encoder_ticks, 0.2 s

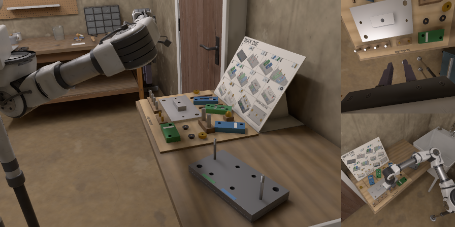R joints 34 109 -81 109 111 -92 79, 655 177 177, 0 -1 -100, -4 -100 1, 28. Torso joints 614. Base. Camera 388 -824 519, 30 85 -43, 93 -35 -5
2439,3293,1122,3288,3313,1000,2942,28,614,0,0,2048

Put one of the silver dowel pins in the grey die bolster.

2329,3294,1082,3204,3299,1010,2960,28,613,0,0,2048
